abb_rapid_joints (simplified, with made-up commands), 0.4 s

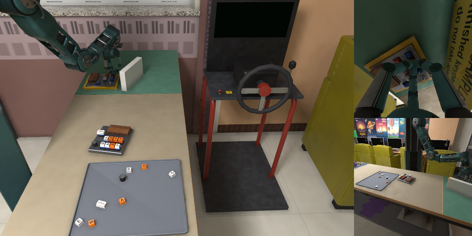R joints -31 29 75 32 -79 127, 482 310 850, 1 0 -100, -9 -100 0, 0, tips 0 -7 151, 6 3 151, -4 2 150. Torso joints 696. Base. Camera -61 -949 1495, 50 64 -58, 79 -61 1
MoveAbsJ [-31.3,29.5,74.6,31.6,-79.1,127.3], v10, fine, tool0;
g_MoveTo 0.0;
Set_thumb [0.0,-6.8,151.3];
Set_index [5.9,3.4,151.4];
Set_middle [-4.1,2.4,149.8];
Set_torso [696.3];
Set_base [0.0,0.0,0.0];

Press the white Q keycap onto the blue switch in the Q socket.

MoveAbsJ [-31.3,29.8,76.9,31.4,-81.6,128.9], v40, fine, tool0;
g_MoveTo 39.6;
Set_thumb [0.0,20.4,131.1];
Set_index [-28.5,-16.5,117.9];
Set_middle [27.0,-15.7,119.7];
Set_base [-0.2,0.1,0.0];
